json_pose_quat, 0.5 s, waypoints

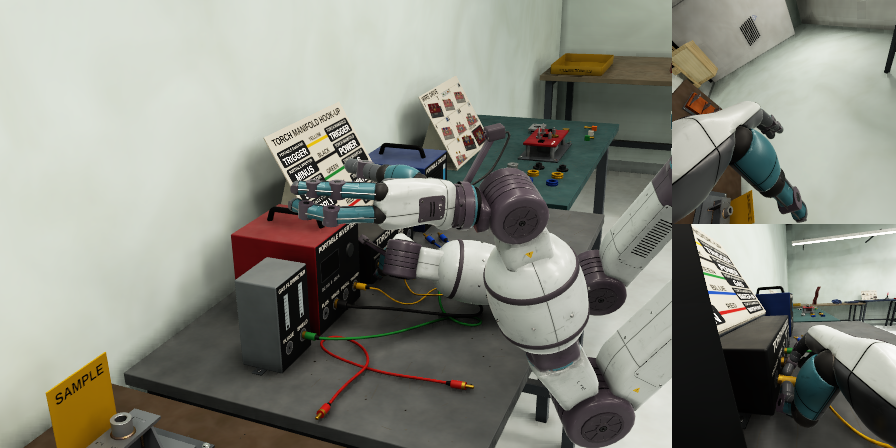R 751 -464 37, 48 -47 -74, -39 -87 30, 1, tips 22 43 132, 28 72 136, 9 56 79. L 690 376 549, 95 -31 10, -31 -95 -2, 119, tips 21 14 152, 30 -130 154, 6 -130 154. Base. Camera 466 1378 881, 20 -91 -36, -98 -20 -4
{"right": {"position": [0.751, -0.464, 0.037], "rotation": [0.208, 0.922, -0.148, 0.291], "gripper": 0.001, "thumb": [0.022, 0.043, 0.132], "index": [0.028, 0.072, 0.136], "middle": [0.009, 0.056, 0.079]}, "left": {"position": [0.690, 0.376, 0.549], "rotation": [0.109, 0.662, -0.112, 0.733], "gripper": 0.119, "thumb": [0.021, 0.014, 0.152], "index": [0.030, -0.130, 0.154], "middle": [0.006, -0.130, 0.154]}, "base": [0.000, 0.000, 0.000]}

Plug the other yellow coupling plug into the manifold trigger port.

{"right": {"position": [0.762, -0.466, 0.035], "rotation": [0.208, 0.922, -0.150, 0.291], "gripper": 0.000, "thumb": [0.027, 0.058, 0.126], "index": [0.030, 0.054, 0.126]}, "left": {"position": [0.693, 0.376, 0.547], "rotation": [0.110, 0.663, -0.112, 0.732], "thumb": [0.021, 0.013, 0.152]}}
